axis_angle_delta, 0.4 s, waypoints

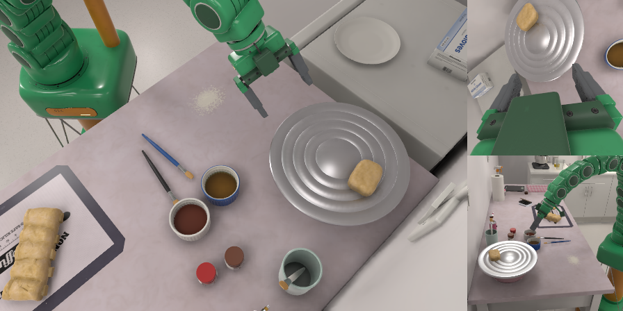R 361 662 1147, 24 51 -83, 49 -80 -35, 94. Camera 795 604 1716, -46 -5 -89, -4 100 -3

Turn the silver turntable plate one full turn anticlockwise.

done
